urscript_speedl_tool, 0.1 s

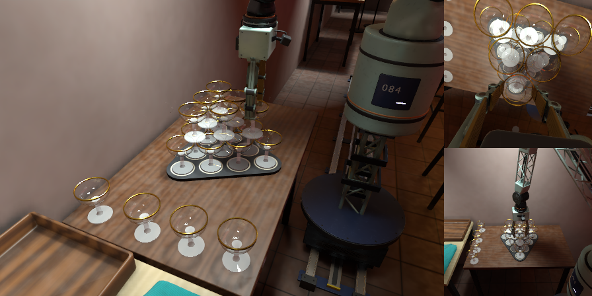R 100 430 851, 0 100 0, 32 0 95, 85. Base. Camera 647, 0 57 82, 100 0 0

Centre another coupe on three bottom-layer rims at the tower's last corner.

speedl(in_tool([0.000, 0.000, 0.000, 0.00, 0.00, 0.00]), a=5)
rq_move(101)
set_base([0.000, 0.000, 0.00])
